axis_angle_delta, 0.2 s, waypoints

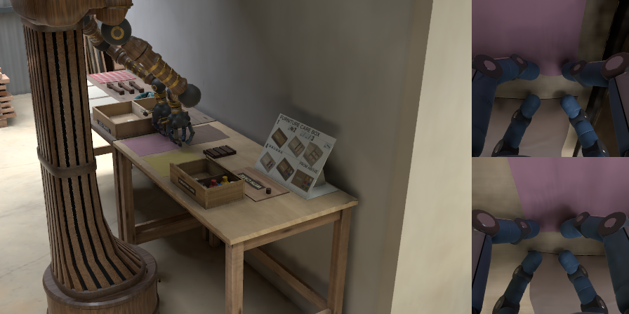R 549 89 870, 14 0 -99, 70 71 10, 42, tips 0 -32 177, 30 0 176, 0 29 176, -30 0 176. L 549 273 871, 14 0 -99, -70 70 -10, 46, tips 0 33 177, 32 0 177, 0 -33 177, -33 0 177. Base. Camera -839 -2602 2045, 50 77 -39, 84 -54 1

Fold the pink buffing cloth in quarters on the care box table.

right position: -0.2 0.1 -0.2; rotation: -0.47 0.00 0.88 0.5; gripper: 0.5; thumb: 0.0 1.6 -0.7; index: -2.3 0.0 -1.2; middle: 0.0 -2.2 -1.2; ring: 2.3 0.0 -1.1
left position: -0.2 -0.3 -0.2; rotation: -0.54 -0.84 0.01 0.2; gripper: 0.7; thumb: 0.0 -1.7 -0.8; index: -2.4 0.0 -1.3; middle: 0.0 2.4 -1.2; ring: 2.4 0.0 -1.2
base: 0.0 0.0 0.0
